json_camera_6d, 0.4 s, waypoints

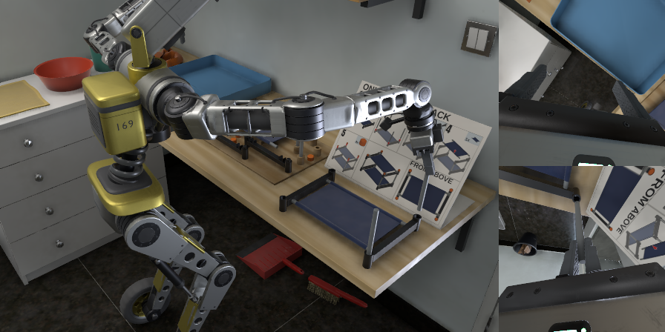R 453 5 1181, 34 84 42, 33 -52 79, 11. L -319 -518 1888, 5 64 77, 90 30 -31, 110. Base. Camera 859, -1 -84 -55
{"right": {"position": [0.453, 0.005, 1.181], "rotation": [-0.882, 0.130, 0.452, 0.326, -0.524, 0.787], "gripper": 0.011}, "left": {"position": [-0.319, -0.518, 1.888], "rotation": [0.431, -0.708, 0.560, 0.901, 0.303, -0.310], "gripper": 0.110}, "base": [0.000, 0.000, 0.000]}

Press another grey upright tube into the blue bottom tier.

{"right": {"position": [0.453, 0.021, 1.192], "rotation": [-0.882, 0.130, 0.453, 0.326, -0.524, 0.787], "gripper": 0.000}, "left": {"position": [-0.319, -0.518, 1.888], "rotation": [0.431, -0.708, 0.560, 0.901, 0.303, -0.310], "gripper": 0.110}, "base": [0.000, 0.000, 0.000]}
